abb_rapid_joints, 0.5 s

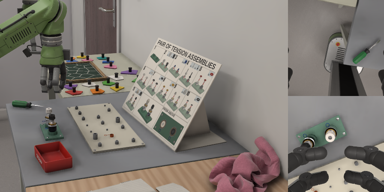R joints -11 -19 41 96 109 161 49, 404 -132 123, 0 1 -100, 34 94 1, 20, tips 19 -18 130, 18 18 131, -18 18 131, -18 -18 130. L joints 0 -51 88 79 110 159 -148, 369 198 201, -1 0 -100, 20 -98 0, 126, tips 18 74 147, 18 -74 147, -18 -74 147, -18 74 147. Torso joints 802. Base. Camera 261 -1535 587, 28 90 -32, 96 -29 2
T_ROB_R: MoveAbsJ [-11.1,-18.8,40.7,95.7,108.5,161.4,49.4], vmax, fine, tool0;
T_ROB_R: g_MoveTo 20.4;
T_ROB_R: Set_thumb [18.8,-17.9,130.2];
T_ROB_R: Set_index [18.4,18.5,131.0];
T_ROB_R: Set_middle [-18.4,18.0,130.6];
T_ROB_R: Set_ring [-18.4,-18.2,130.2];
T_ROB_L: MoveAbsJ [0.0,-50.9,88.0,79.4,110.3,158.9,-147.9], vmax, fine, tool0;
T_ROB_L: g_MoveTo 126.1;
T_ROB_L: Set_thumb [18.4,74.0,146.6];
T_ROB_L: Set_index [18.4,-74.1,146.5];
T_ROB_L: Set_middle [-18.4,-74.1,146.5];
T_ROB_L: Set_ring [-18.4,74.1,146.5];
Set_torso [801.5];
Set_base [0.0,0.0,0.0];

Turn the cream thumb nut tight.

T_ROB_R: MoveAbsJ [-11.2,-23.2,50.9,90.7,104.8,165.0,46.2], vmax, fine, tool0;
T_ROB_R: g_MoveTo 20.2;
T_ROB_R: Set_index [18.4,18.9,130.9];
T_ROB_R: Set_middle [-18.4,17.9,130.6];
T_ROB_R: Set_ring [-18.4,-18.1,130.3];
T_ROB_L: MoveAbsJ [0.0,-50.8,88.0,79.4,110.3,158.9,-147.9], vmax, fine, tool0;
Set_base [-0.1,-0.1,0.0];
